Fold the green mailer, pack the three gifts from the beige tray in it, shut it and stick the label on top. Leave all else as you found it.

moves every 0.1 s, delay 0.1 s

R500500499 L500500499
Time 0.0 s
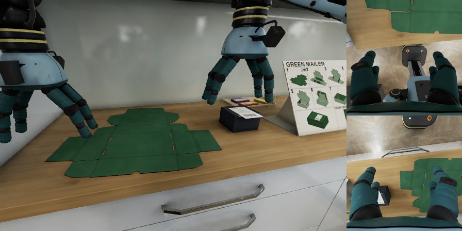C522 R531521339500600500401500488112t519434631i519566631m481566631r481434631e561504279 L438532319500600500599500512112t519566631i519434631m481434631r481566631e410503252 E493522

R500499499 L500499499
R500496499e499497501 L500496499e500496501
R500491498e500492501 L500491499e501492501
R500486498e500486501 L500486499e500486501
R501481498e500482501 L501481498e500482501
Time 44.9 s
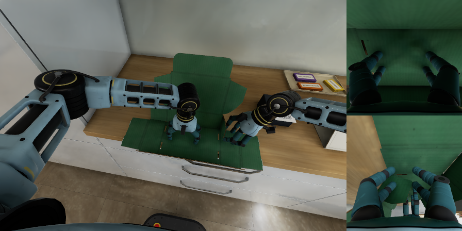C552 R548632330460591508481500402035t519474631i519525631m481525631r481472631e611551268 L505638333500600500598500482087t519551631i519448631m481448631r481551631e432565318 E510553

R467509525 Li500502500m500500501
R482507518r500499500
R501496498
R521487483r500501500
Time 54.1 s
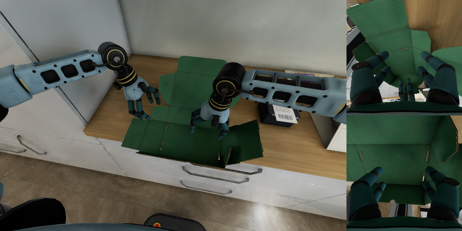C553 R524621329494600500598506482086t519449631i519551631m481551631r481449631e593550286 L472613347537593492534495594059t518539631i519464631m481464631r481536631e395557302 E510553

R494544502501500496500 Lt500501500i500496500m500496500r500504500
R500535499 L499501499499496499500i500496500
R503529497
R502520497
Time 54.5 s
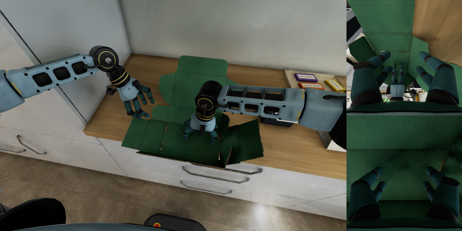C553 R521637331500600500598500482086t519449631i519551631m481551631r481449631e583557291 L469614348542591492518500598057t518538631i519464631m481464631r481536631e391558299 E510553

R501511498500500500500 Lm500498500
L501500500
Rr500499500
hold
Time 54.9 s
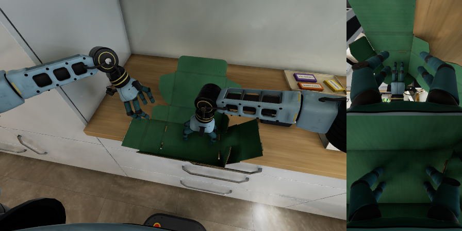C553 R521638332500600501598500482086t519449631i519552631m481552631r481450631e582559292 L469615349542590492518500598060t518539631i519462631m481462631r481538631e391559300 E510553

hold
Ri500499500r500498500
Rt500499499m500499501 L500500501
L500501502
L500501502
Rt500499500i500498501r500497501
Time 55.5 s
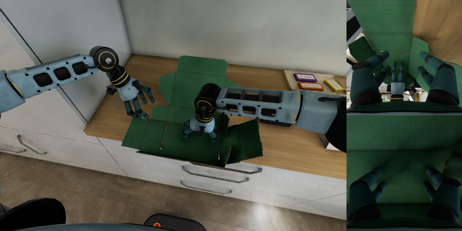C553 R521638332500600500598500482087t519449631i519552631m481552631r481450631e582559292 L469615349542591492518500598060t518539631i519462631m481462631r481538631e391559300 E510553

Rm500498501
hold
hold
Rm500498501 L506514517501500500500t500499500i500501500m500501500r500499500
Rr500496500 L510527534503500500500t500495500i500507500m500507500r500493500
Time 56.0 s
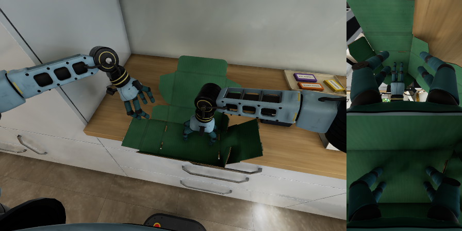C553 R521638332500600500598500482088t519448631i519552631m481552631r481450631e582559292 L469615349542591493518500598060t518539631i519462631m481462631r481538631e391559300 E510553

L514538546504500500500t500497500i500502500m500503500r500497500
L514540545504500499500t500490499i500515498m500515498r500485498
Ri500497500 L510539528504500498500t500498500i500502500m500502500r500498500
Rm500498501 L505535509504499498500t500491499i500514498m500514498r500486498
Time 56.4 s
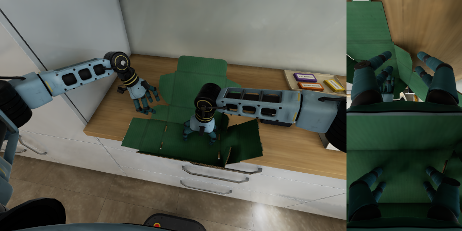C553 R521638332500600500598500482087t519448631i519552631m481552631r481449631e582559292 L473627364543590495519497598046t518532631i519470630m481470631r481530630e401564307 E510553

Ri500498501r500496500 L501523496501499499500t500500501i500498501m500498501r500502501
Ri500498501 L500510489497499501500i500499501m500499501r500501501
L497502479495500502500t500500501i500497501m500497501r500503501
Rm500498501 L495499468496500502500t500499500m500500501r500500501
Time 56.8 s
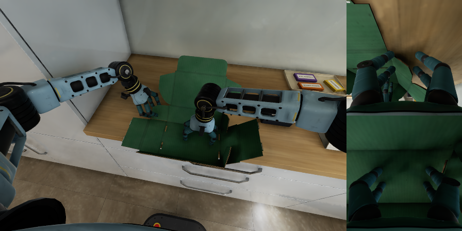C553 R521638332500600500598500482087t519448631i519551631m481551631r481449631e582559292 L474635363543590495518497598042t518530631i519472631m481472631r481528631e404568308 E510553

L497496460t500492498i500512497m500512497r500488497
L503493458499500501500t500483495i500525492m500526492r500474492e478490486
L516490463t500477492i500535485m500535484r500464484
Rr500495500 L528490470t500504501i500493502m500492502r500505501
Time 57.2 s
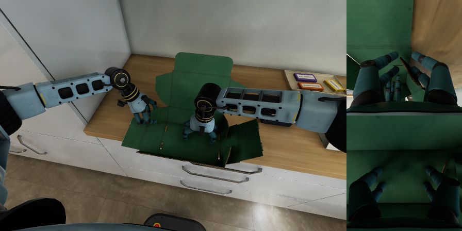C553 R521638332500600500598500482087t519448631i519551631m481552631r481449631e582559292 L473633349542591493518499598016t518518628i519486627m481487628r481517629e397566303 E510553

L538493481t500512504m500482505r500516504
L546497490m500480505r500518505
Ri500496501m500495501r500493500 L548505502m500486502r500514504
Ri500495501r500492500 L538511512m500495500r500510502
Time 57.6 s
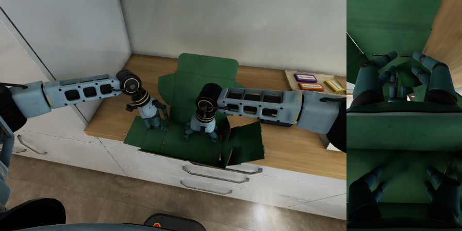C553 R521638332500600500598501481089t519448631i519553631m481553631r481451631e583559292 L486631343541591493517500599032t518525631i519477630m481473631r481527631e400565305 E510553

L512503506m500501500
Rm500496500 L485491495m500504499r500503500
L464484492r500501500
Rr500495499 L454484494r500499500
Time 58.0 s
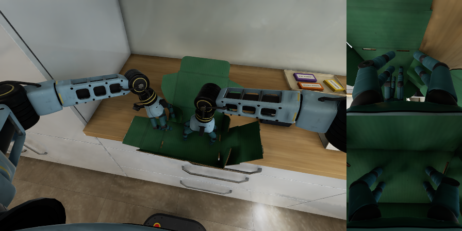C553 R521638332500600500598500481086t519448631i519551631m481551631r481448631e581559292 L488631344541591492518500598035t518526631i519474631m481472631r481533632e404566308 E510553

L450484486r500496499
L451481472m500501500r500494499
L459478457
L469477446
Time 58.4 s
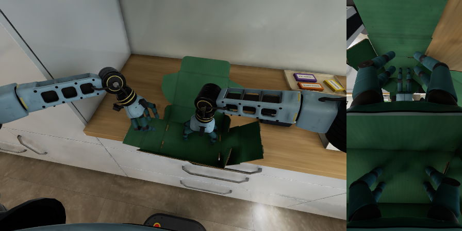C553 R521638332500600500598500481087t519448631i519551631m481551631r481449631e582559292 L471625338542591493518499598036t518526631i519474631m481473631r481529631e390562298 E510553

L480483439r500498500
L488494437
Rm500496501r500495500 L496516449
L500534467
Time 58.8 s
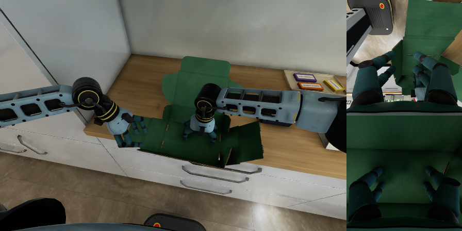C553 R521638332500600501598500481087t519448631i519551631m481551631r481449631e582559293 L464620318542591494518499598036t518526631i519474631m481474631r481527631e378558284 E510553

L502541492
L503535512e509509515
L505522527
L507509536
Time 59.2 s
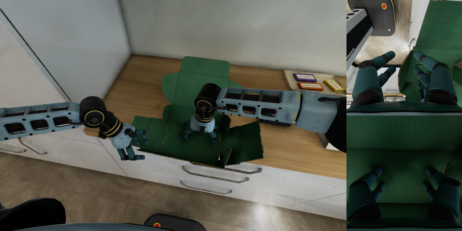C553 R521638332500600500598500482087t519448631i519551631m481552631r481449631e582559293 L465633316542591492519500598036t518526631i519474631m481474631r481526631e378561283 E510553

L515501537
L523497533
L532496522
L538496512m500502500
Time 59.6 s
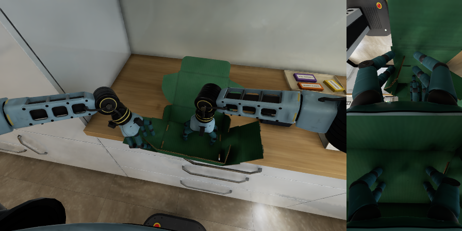C553 R521638332500600500598500481087t519448631i519551631m481552631r481449631e582559292 L471634327541591491519501598036t518526631i519474631m481472631r481526631e385563292 E510553

L540499499498500500500m500503500
Rm500495502 L538502489495499501500
L531506479489499502500
L522507477487499503500
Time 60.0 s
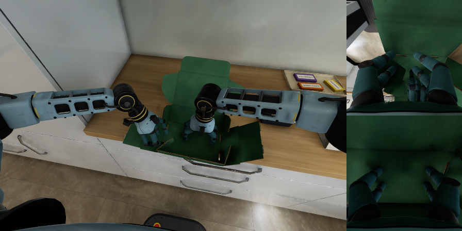C553 R521638332500600500598500481087t519448631i519551631m481552631r481449631e582559292 L484634327541591488519505598036t518526631i519474631m481475631r481526631e393566301 E510553

L508501491496500501500
L493493509508500498500
L473489522512500497500m500498500e477487484
L459487525510500498500
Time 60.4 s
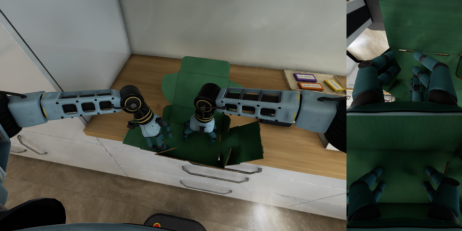C553 R521638332500600500598500482087t519448631i519551631m481551632r481448631e581559292 L486634325540590487518506598036t518526631i519474631m481476631r481526631e396567303 E510553

Ri500497500 L465491518m500497500
Rr500495500 L480496509m500499500
Ri500497500m500495500
hold
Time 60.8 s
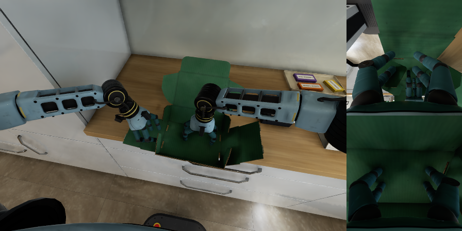C553 R521638332500600500598500482086t519448631i519551631m481552632r481449631e582559292 L475631331542591492518500598036t518526631i519474631m481474631r481526631e389564297 E510553

hold
hold
Ri500499501
Rr500496501
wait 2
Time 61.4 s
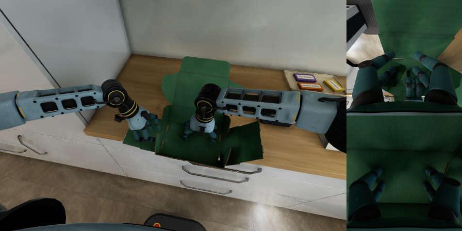C553 R521638332500600500598500482086t519448631i519550631m481551631r481448631e582559292 L475631331541591492518500598036t518526631i519474631m481474631r481526631e389564297 E510553

Ri500499501r500496500 L490492498495487498500
L480483495490474496500
L472479494486465495500
Rm500496502 L470481493483463493500
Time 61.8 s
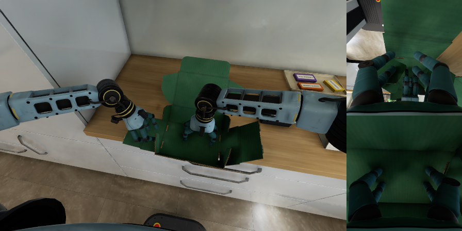C553 R521638332499600500598501482086t519448631i519551631m481551631r481449632e582559292 L472629330544590494505505600036t518526631i519474631m481474631r481526631e385562293 E510553

Ri500500501 L467487493481463492500
Rr500495499 L465493493480464490500
L463499493479465489500
L461503493479466487500
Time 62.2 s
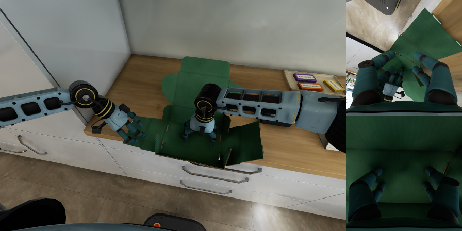C553 R521638332500600500598500482087t519448631i519551631m481551631r481449632e582559292 L461623328554584497463526589036t518526631i519474631m481474631r481526631e376558280 E510553

L461506494478466486500
Ri500499500 L463508494478467486500
Rm500495500 L467510496476469485500
L472512497475471483500
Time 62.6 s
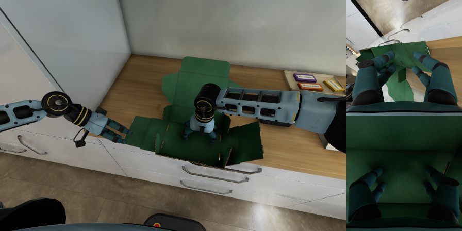C553 R521638332500600500598500482087t519448631i519551631m481552632r481449631e582559293 L448624326568574502439554558036t518526631i519474631m481474631r481526631e372554267 E510553

L479514499474473482500
L485519501474475481500
L493533501478480483500
L501544501483485487500
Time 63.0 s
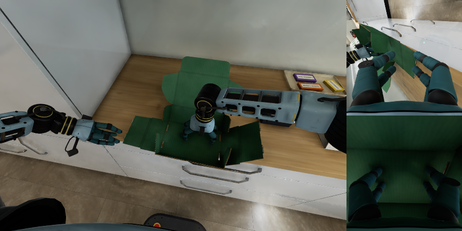C553 R521638332500600500598500482087t519448631i519551631m481551631r481449631e582559293 L440629325580559506441579516036t518526631i519474631m481474631r481526631e371553264 E510553

L512537498490491492500
Rm500495501 L521520495
L528506493
L529497493
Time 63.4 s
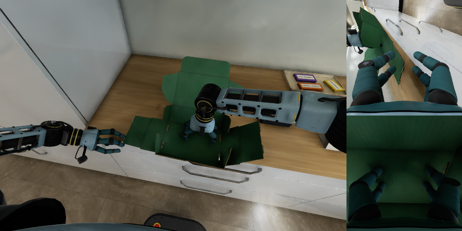C553 R521638332500600500598500482087t519448631i519551631m481551631r481449631e582559292 L443641325586550509451587495036t518526631i519474631m481474631r481526631e373559271 E510553

L524479494
Rr500494500 L517460496
L515448496
L518445496
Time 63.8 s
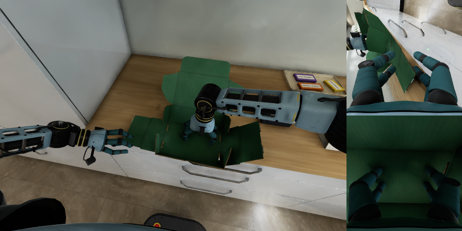C553 R521638332500600500598500482087t519448631i519551631m481551631r481449631e582559292 L451635323586550509450587495036t518526631i519474631m481474631r481526631e372558269 E510553

Ri500500501 L525447495
L531450493500502499500e498494490
L538456491500504499500r500498499e500499500
Rm500495502 L544463490500505499500r500497499e502503510
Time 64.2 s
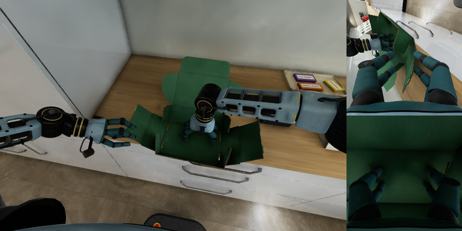C552 R521638332500600500598500482087t519448631i519551631m481551631r481449631e582559293 L459616321586550509450586495036t518526631i519474631m481474631r481528631e371552263 E510553

L549470489500505499500e504506519
L553478488500504499500
Rr500494499 L556486487r500497500
L557495487r500496500e515516540
